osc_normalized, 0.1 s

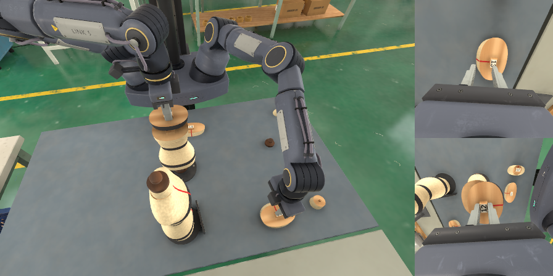R 435 -32 300, 0 -1 -100, -100 -2 0, 17. L 674 264 54, 0 0 -100, 100 8 0, 37. Base. Camera 818 22 691, -58 9 -81, 17 99 -2

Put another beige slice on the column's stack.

[0.000, 0.000, 0.000, 0.000, 0.000, 0.000, 1.00, 0.000, 0.000, 0.000, 0.000, 0.000, 0.000, 0.33, 0.047, 0.014, 0.000]
